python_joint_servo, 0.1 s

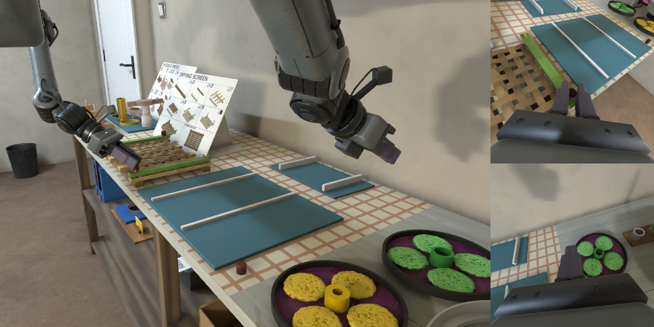R joints 89 69 -124 106 -3 -37 -74, 599 -395 210, 82 -7 -57, -8 -100 0, 0. L joints 35 71 -119 123 41 -11 -140, 279 207 74, 64 -53 -56, -63 -77 0, 18. Torso joints 513. Base. Camera 50 -813 418, 48 81 -33, 86 -50 0
right.servo_j([1.549, 1.205, -2.156, 1.857, -0.060, -0.653, -1.292])
right.gripper.move(0.000)
left.servo_j([0.603, 1.245, -2.080, 2.139, 0.719, -0.194, -2.452])
left.gripper.move(0.018)
torso.move(0.513)
base.move(0.000, 0.000, 0.000)

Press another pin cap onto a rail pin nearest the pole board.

left.servo_j([0.598, 1.238, -2.079, 2.128, 0.724, -0.190, -2.450])
left.gripper.move(0.000)
